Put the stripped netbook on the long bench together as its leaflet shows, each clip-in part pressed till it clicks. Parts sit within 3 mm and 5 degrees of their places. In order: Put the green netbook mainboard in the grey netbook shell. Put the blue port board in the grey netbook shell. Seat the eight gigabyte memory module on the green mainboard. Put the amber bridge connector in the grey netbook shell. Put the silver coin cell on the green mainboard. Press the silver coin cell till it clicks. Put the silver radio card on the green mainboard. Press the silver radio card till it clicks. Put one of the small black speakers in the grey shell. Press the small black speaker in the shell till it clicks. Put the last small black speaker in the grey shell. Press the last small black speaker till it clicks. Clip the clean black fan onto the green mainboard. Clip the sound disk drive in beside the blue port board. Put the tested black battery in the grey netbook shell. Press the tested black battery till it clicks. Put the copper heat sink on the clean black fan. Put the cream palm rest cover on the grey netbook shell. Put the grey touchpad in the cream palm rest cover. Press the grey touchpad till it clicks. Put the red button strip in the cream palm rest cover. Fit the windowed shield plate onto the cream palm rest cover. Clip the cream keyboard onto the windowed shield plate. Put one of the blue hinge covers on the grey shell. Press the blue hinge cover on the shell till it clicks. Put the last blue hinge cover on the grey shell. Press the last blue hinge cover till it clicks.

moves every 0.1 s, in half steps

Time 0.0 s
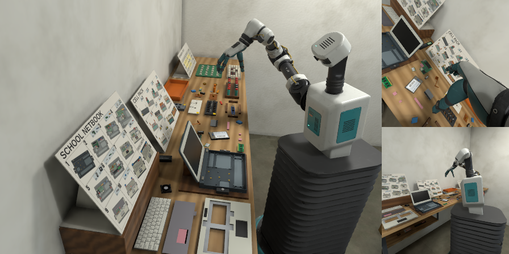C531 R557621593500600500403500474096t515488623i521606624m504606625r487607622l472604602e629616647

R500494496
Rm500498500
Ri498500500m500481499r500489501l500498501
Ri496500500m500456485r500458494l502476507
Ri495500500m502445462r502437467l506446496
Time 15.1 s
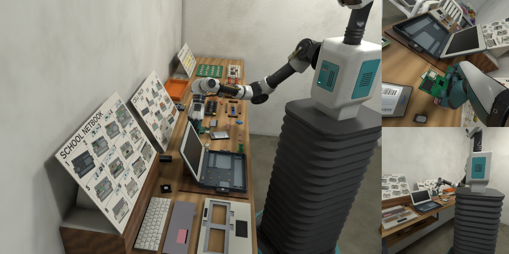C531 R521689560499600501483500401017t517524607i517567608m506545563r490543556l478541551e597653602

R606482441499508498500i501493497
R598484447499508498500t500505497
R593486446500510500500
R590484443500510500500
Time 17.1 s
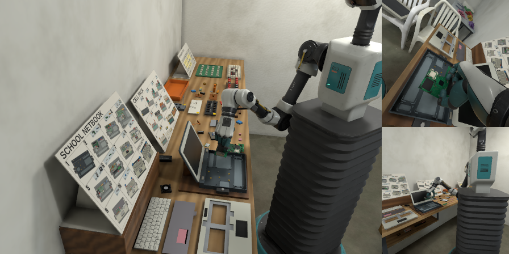C531 R550680506500600501476501403017t517524607i517568608m506545563r490543556l478541551e616667558

Ri502492497 B482513555
B487509541
B493505523
Ri501493497
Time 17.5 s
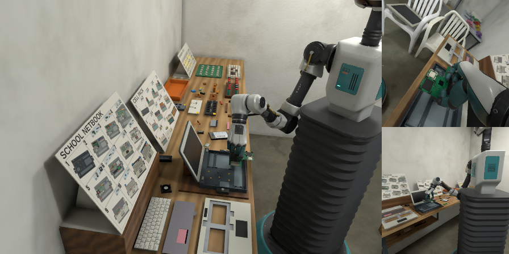C531 R558680495500600501486501401017t517524607i518568608m506545563r490543556l478541551e620667552

Rt500504498
hold
hold
hold
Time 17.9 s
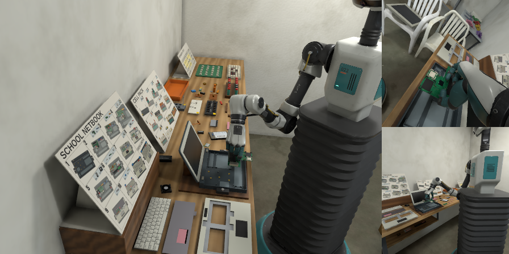C531 R557680495500600501486501401017t517524607i518568608m506545563r490543556l478541551e620667552

hold
hold
hold
R485506495
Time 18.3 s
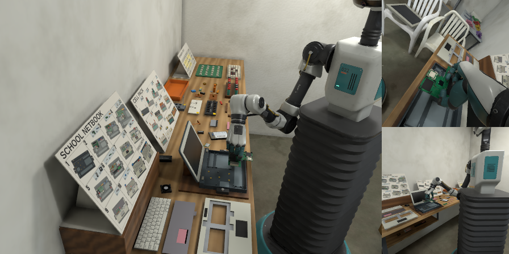C531 R558680495500600501486501401017t517524607i518568608m506545563r490543556l478541551e620667552

R466518489
R441530484
R426536479499500503500
R421542476
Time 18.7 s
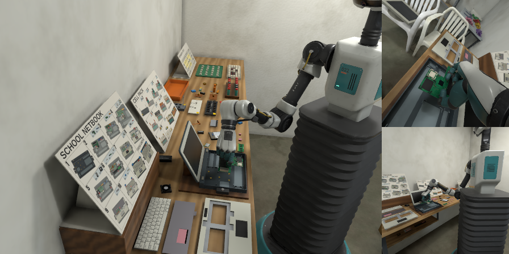C531 R546686491500600501486501401017t517524607i518568608m506545563r490543556l478541551e613665551

R430544477
R447542483
R471536490
R490522495
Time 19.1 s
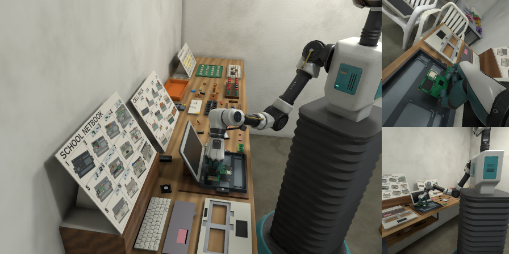C531 R537695489500600501486501401017t517524607i518568608m506545563r490543556l478541551e607661548

R499508496
R501498497
R502496499
hold
R502500499499500496500
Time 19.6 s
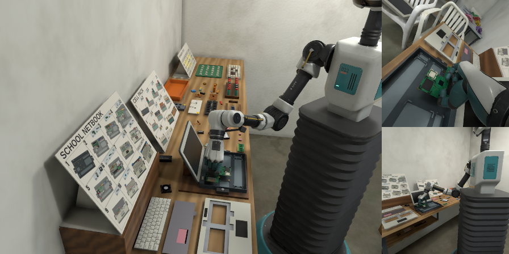C531 R536696488499600500486500401017t517524607i518568608m506545563r490543556l478541551e607661548

R501510502498500488500
R499518503497500486500
R499524503498500490500
R502520499
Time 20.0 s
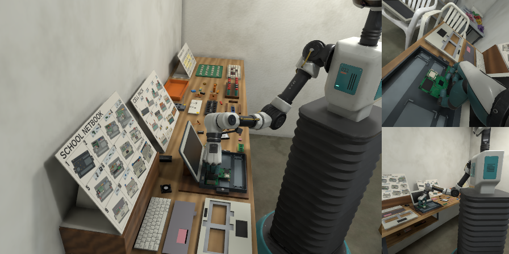C531 R536700489507600499486500401017t517524607i518568608m506545563r490543556l478541551e604660548

R504510499
hold
hold
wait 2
R502500499
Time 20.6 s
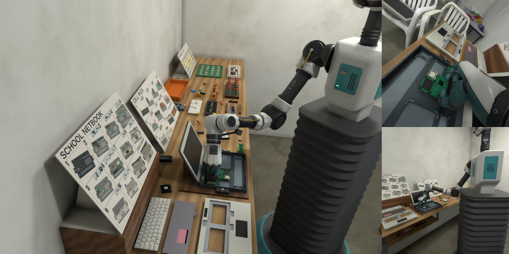C531 R536701489507600499486500401017t517524607i518568608m506545563r490543556l478541551e604660548

R502502499500502500500
R504504499
R504504500
R504506500
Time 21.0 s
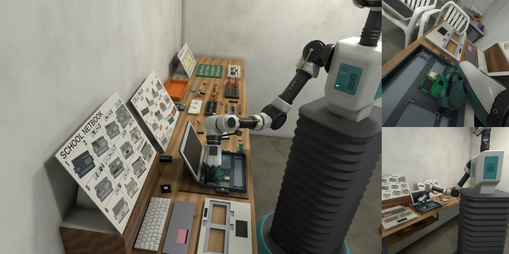C531 R536702488507600499485500401017t517524607i518568608m506545563r490543556l478541551e605660548

R502504499
R502496499
hold
hold
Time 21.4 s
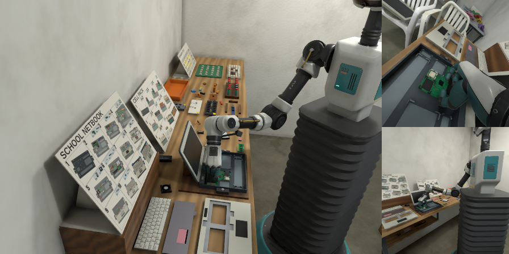C531 R536703488507600499485500401017t517524607i518568608m506545563r490543556l478541551e605660548

hold
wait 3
R502504499503498507500
R504510499507498512500
R504518500506498511500
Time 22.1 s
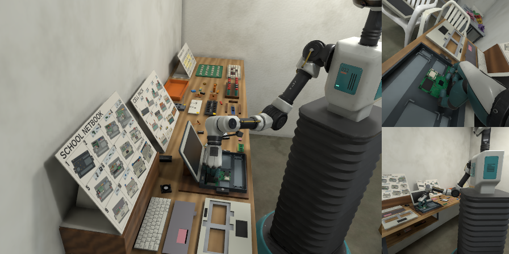C531 R536703488503600500486501401017t518524607i518568608m506545563r490543556l478541551e606661548

R504526500t500506498i501492497
R504530500i501491497
R504530500502500499500t499507498
R504530500i500491498
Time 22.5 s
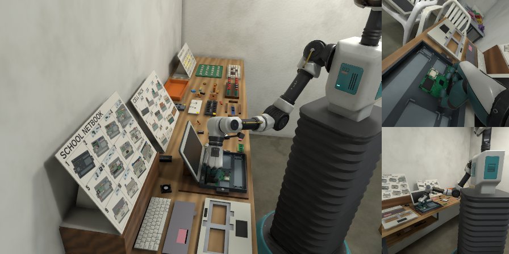C531 R536703489500600501486501401018t518523606i518568606m506545563r490543556l478541551e606661547

hold
hold
R502528499
R502518499
R502506499
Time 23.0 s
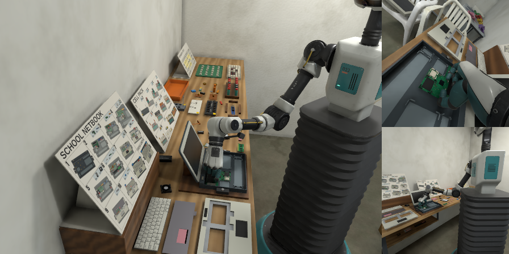C531 R536703488500600501487501401018t517523606i518568606m506545563r490543556l478541551e606661547

R502498499
R502490499
R503490501
R502490499
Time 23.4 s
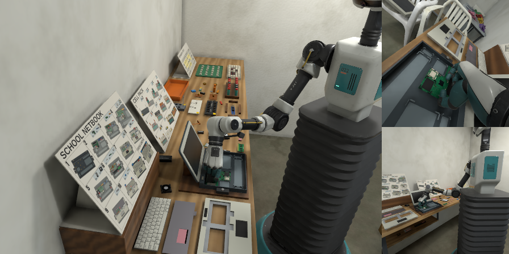C531 R536703488501600502487502401017t517523607i517567608m506545563r490543556l478541551e607661547

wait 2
Rt500503498i501496498
Rt500500499i500500499
Rt500498500i500502500
Rt499495500i499505500
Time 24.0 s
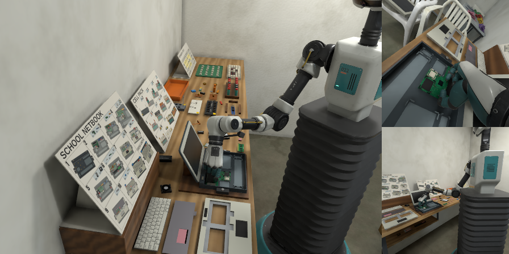C531 R536702488501600502486502401018t517523607i517568608m506545563r490543556l478541551e607661547

R503498501t499493500i499508500m500499503r500499502l500499501
Rt499496500m500499506r500498504l501497503
Rm500500506r500499503l501498505
Rt500501499m500500506r500499507
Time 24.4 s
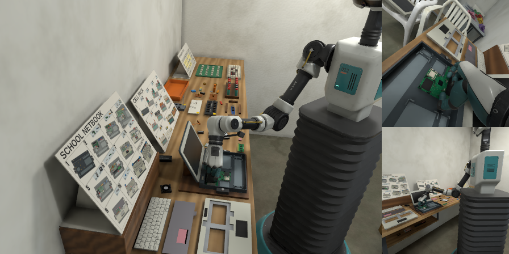C531 R536702489501600502486502401027t516517607i516575608m506544568r490541560l479539554e607661547

R504492499m500500506l500500502
R504482499r500499505l500500502
R504474499
R502468499l500500502
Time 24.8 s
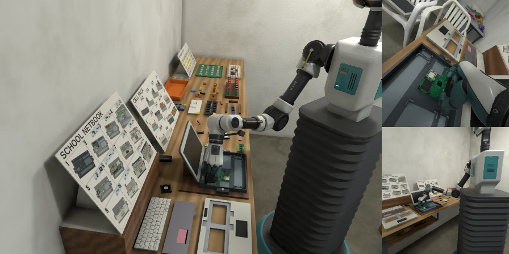C531 R536700488501600502486502401026t516518606i516576608m506544574r490540566l478539557e607661547

R503472501
Rl500500502
hold
hold
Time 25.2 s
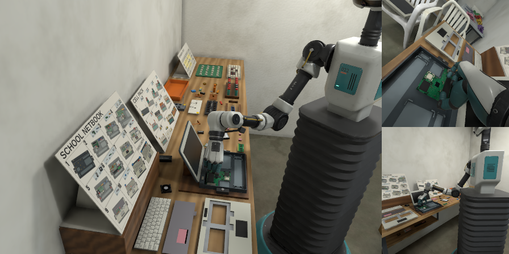C531 R536697489501600502486502401026t516518606i516576608m506544574r490540566l478539559e606661547

R502496499
hold
R501486504t501505500i501495500
R502470510500498500500
R498462535499494503500t500504500i500495500
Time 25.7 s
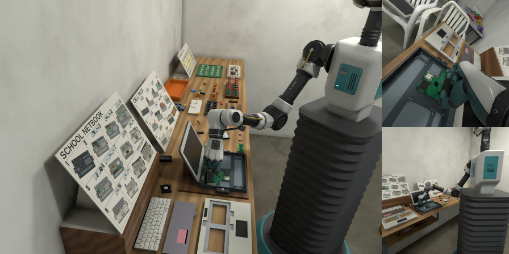C531 R536695489501600502487502401021t517521606i517572608m506544574r490540566l478539559e606661548

R496470574499488503500i500496500
R492486612500482504500t500501500
R489492632499478503500t500497500
R488496639500476504500t500501499i500496499m500500499r500500499l501500499
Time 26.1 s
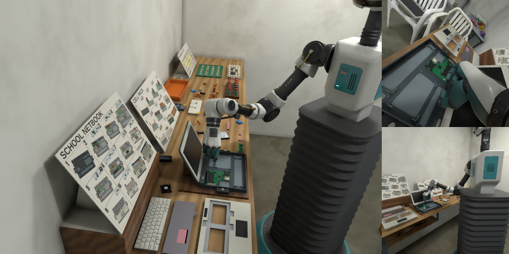C531 R534691510498600501499501400019t517522606i517568608m506544574r490540566l478539559e602660567

R489496636499476503500t500503500i500499500m500500501r499500500l501500500
R490496638500476504500t500503499i500498499m500499500
R490496638499478503500t501502500i500501500m500500501
R488496639499478503500
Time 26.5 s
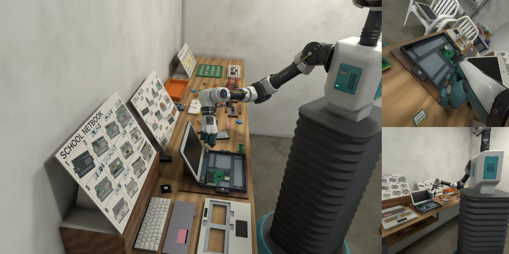C531 R532691533495600501512501401014t517525606i517566607m506543574r490540566l479539559e597649595

R487496637499478503500
R488496639500476504500
R490496638497476503500
R490496638497478503500
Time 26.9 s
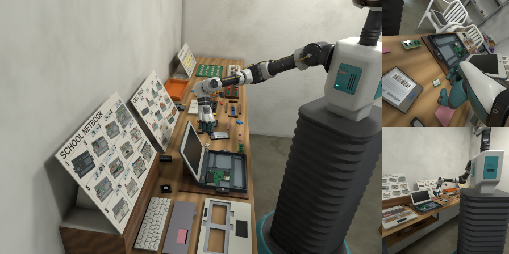C531 R529691563492600498529500404014t518526606i517567607m506543574r490540566l479539559e595631614

R487496637497478503500
R490496628499480503500
R491496608499482503500
R496496576501486502500
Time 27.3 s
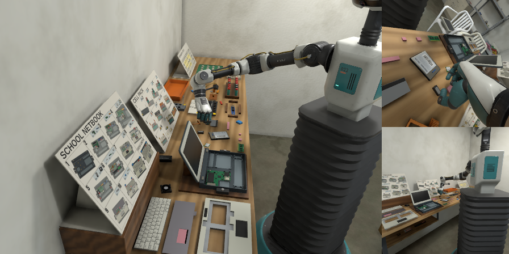C531 R526691586490599495540500408014t518526606i517567607m506543574r490540566l479539559e593620620

R499496537
hold
hold
R504496499500500500500
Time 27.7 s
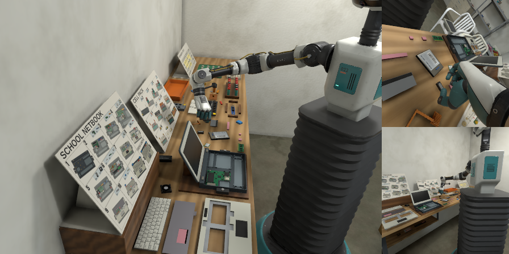C531 R526691588490599496542500409014t518526606i517567607m506543574r490540566l479539559e592620620

R504496499
hold
B500500499
B500500492
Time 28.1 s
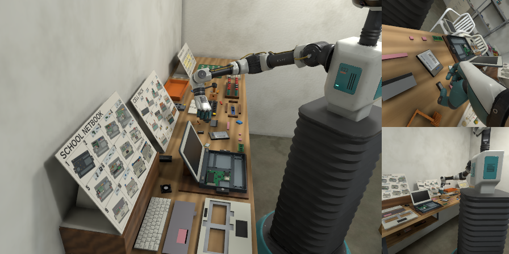C531 R526691589490599495542500409014t518526606i517567607m506543574r490540566l479539559e593620620

B500500480
B500500465
B500500450
B499500439
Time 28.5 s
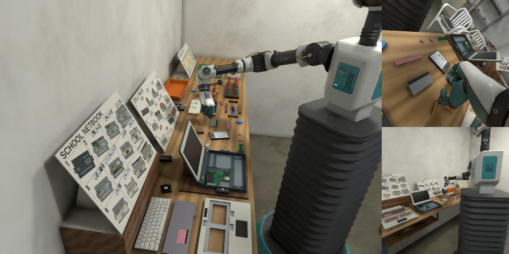C531 R532691602490599496534500406014t518526606i517567607m506543574r490540566l479539559e601620627

B499499431
B499499425
B500500421
B500500423
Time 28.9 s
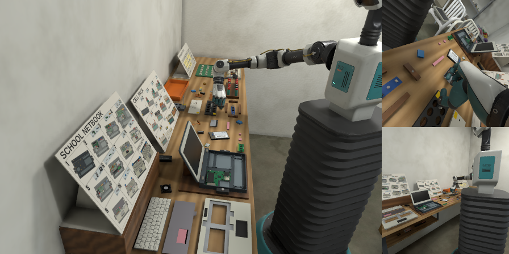C531 R553691634489599498511500401014t518526606i517567607m506543574r490540566l479539559e623620641

B499500430
B499500437
B500500447
B500500460
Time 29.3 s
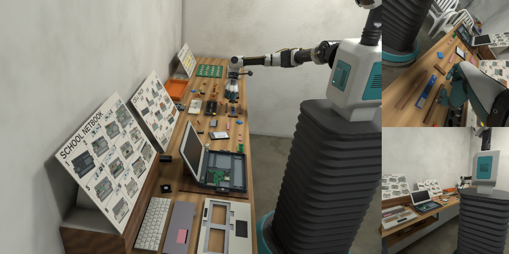C531 R573691653489599500494500400014t518526606i517567607m506543574r490540566l479539559e645620648

B500500477
hold
hold
hold
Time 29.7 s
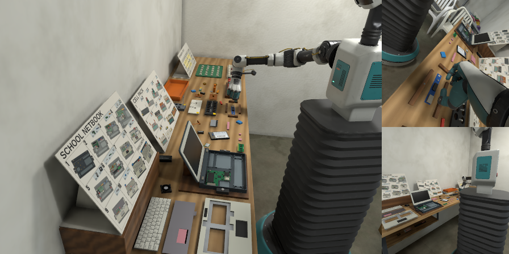C531 R576691656489599501491500400014t518526606i517567607m506543574r490540566l479539559e650620650

hold
hold
R502514495
R500532494
R499554492
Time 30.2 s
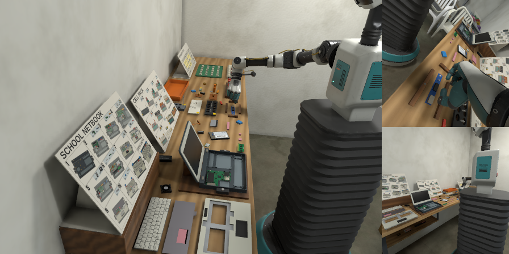C531 R576694655489599501491500400014t518526606i517567607m506543574r490540566l479539559e649623648

R498560494
R500556496
R501542497
R501522497
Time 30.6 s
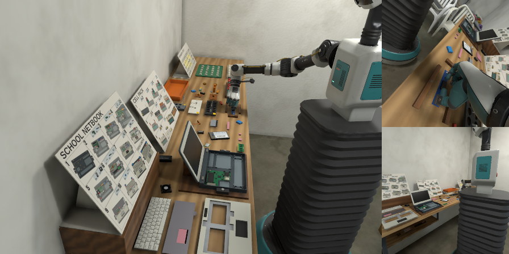C531 R576705655489599500491499400014t518526606i517567607m506544574r490540566l479539559e645631642

hold
hold
Rt500504501i500496500
hold
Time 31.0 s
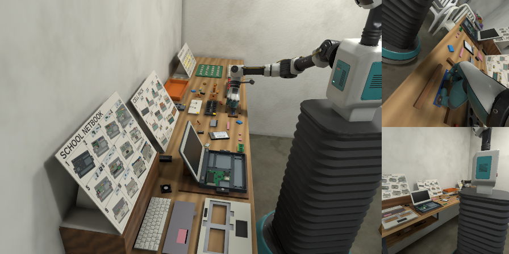C531 R576706655489599501491500400013t517526606i517567607m506543574r490540566l479539559e645632642

Rt500504501i500495501
Rt500501500i500499500
Ri500497498m500500499r500500499
Rt500505498i501494497m500500497r500500497l500500498
Rt501507497i502492496l501500497
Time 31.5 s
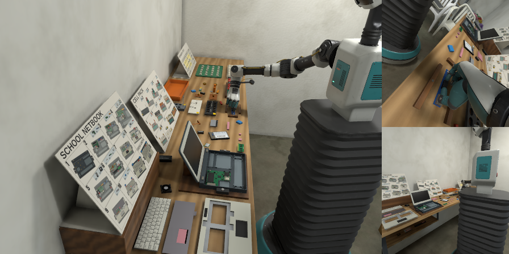C531 R576706655489599501491500400011t517528606i517565608m506544572r490540564l479539558e645632642

Rm500500497r500500497
Rt501508497i502491496m500500497r500500497l501501497
Ri501491496m500500497
Rm500500497r500500497l500500498
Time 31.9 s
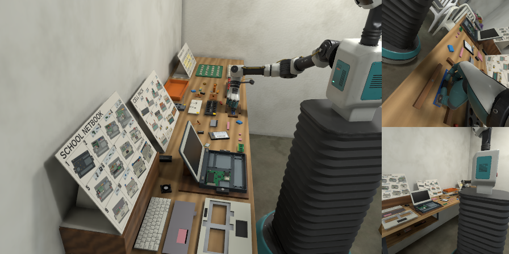C531 R576706655489599501491500400011t518528606i518565608m506544569r490540561l479540555e645632642

Rm500500497r500501497l500500498
R503488497
R501468497m500500497r500501497l500501498
R497440493500502500500
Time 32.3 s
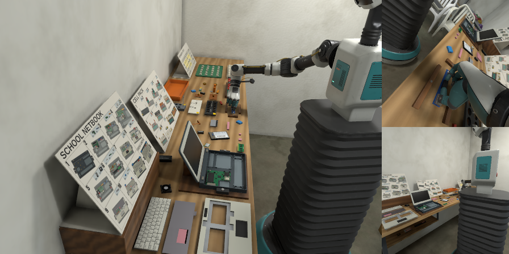C531 R576703655489599501491500400011t518528607i518565608m506544565r490541558l478540552e646631643

R493410481500504500500
R484412451500508500500t500508497m500501498r500501499l500501499
R472440414500516500500
R461474384500522500500
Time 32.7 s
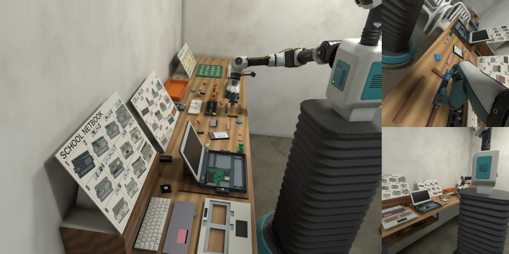C531 R572690645490599502484501401011t518528607i518565608m506545563r490542556l478541551e651620650

R454490372500526500500r500502499
R451496369498526501500
R449496369499526503500
R449496369501526502500
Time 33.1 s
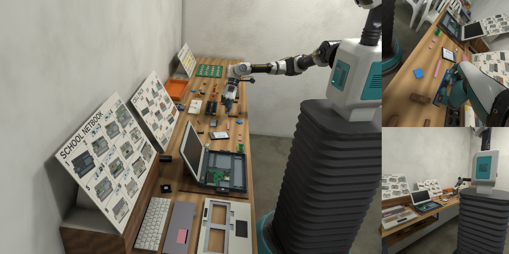C531 R562689621490599504468501405011t518528607i518565608m506545563r490543556l478541551e651630645

R451496369501526502500
R452496371500526500500
R453496373500526500500
R450496371500526500500
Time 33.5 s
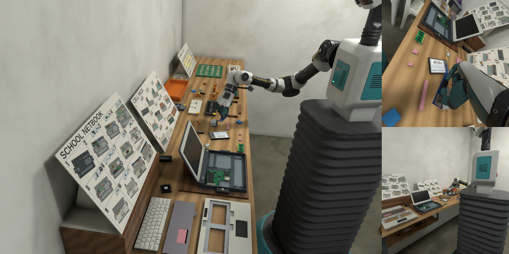C531 R553689597491599505452500412011t518528607i518565608m506545563r490543556l478541551e646652625

R453496373501526502500
R456496382503524501500
R464496398503520501500
R476496430502514499500
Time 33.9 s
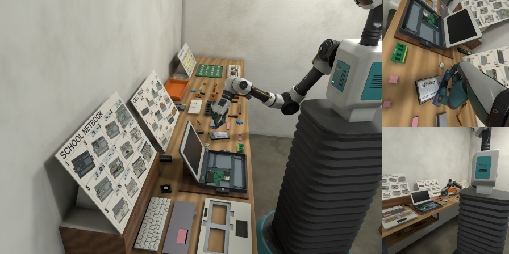C531 R546689578492599507441501419011t518528607i518565608m506545563r490543556l478541551e637664595

R489496464
hold
hold
hold
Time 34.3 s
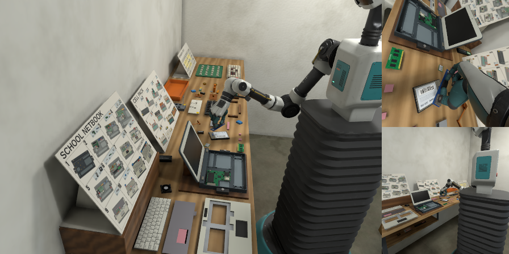C531 R544689573492599507438501421011t518528607i518565608m506545563r490543556l478541551e635665589

hold
hold
B500499503
B498497513
B497494528
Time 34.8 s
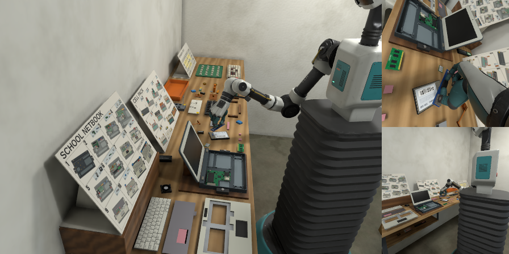C531 R544689572492599507440501420011t518528607i518565608m506545563r490543556l478541551e635665589

B495490542
B494487555
R502498499 B493485566
B493484572
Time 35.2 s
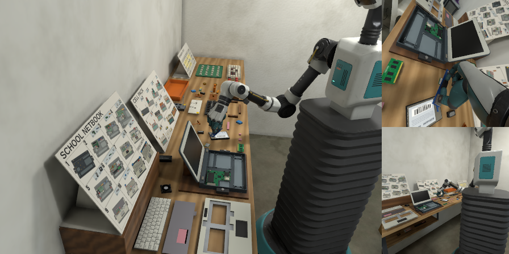C531 R541689558491599506452501412011t518528607i518565608m506545563r490543556l478541551e628665588

B492482577
B492482577
B492483575
B493484569
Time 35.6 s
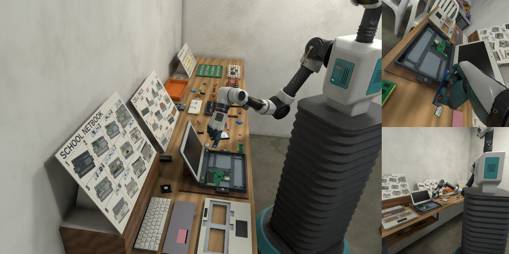C531 R540689535490599504472501404011t518528607i518565608m506545563r490543556l478541551e619665583

B494486559
B495489548
B496493534
B498496519
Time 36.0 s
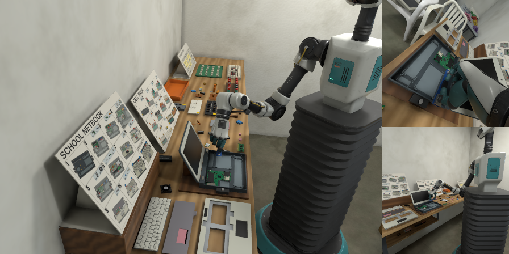C531 R542689521490599502486501401011t518528607i518565608m506545563r490543556l478541551e613665579

hold
hold
hold
hold
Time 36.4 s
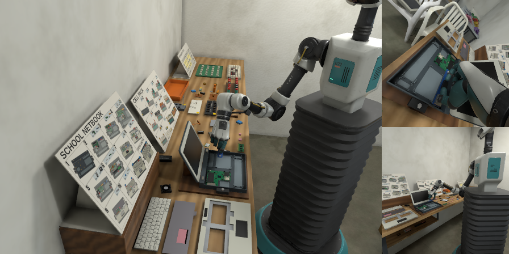C531 R542689519490599502487501401011t518528607i518565608m506545563r490543556l478541551e613665579

R477500502500502500500
R454504502
R447516501499502503500
R461528498t499508496i501492497
